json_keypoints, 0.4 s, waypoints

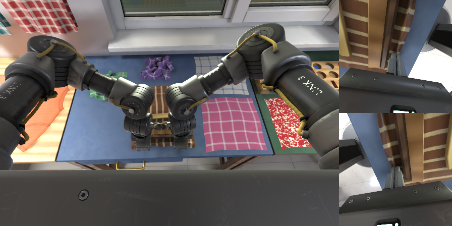R 338 -39 793, 0 0 -100, 100 5 0, 2. L 333 95 793, 0 0 -100, -100 -4 0, 2. Base. Head 0 62. Camera 114 0 1474, 47 0 -88, 0 -100 0
{"right": {"points": [337.7, -39.4, 913.1, 326.7, -39.8, 793.2, 348.7, -38.8, 793.1]}, "left": {"points": [333.3, 95.2, 913.2, 322.3, 94.6, 793.2, 344.2, 95.5, 793.1]}, "base": [0.0, 0.0, 0.000], "head": [-0.001, 1.081]}

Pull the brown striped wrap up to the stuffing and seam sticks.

{"right": {"points": [340.4, -39.4, 919.0, 328.7, -39.9, 799.0, 352.2, -38.8, 799.0]}, "left": {"points": [335.8, 95.1, 918.7, 324.3, 94.6, 798.7, 347.3, 95.6, 798.7]}, "head": [-0.004, 1.082]}
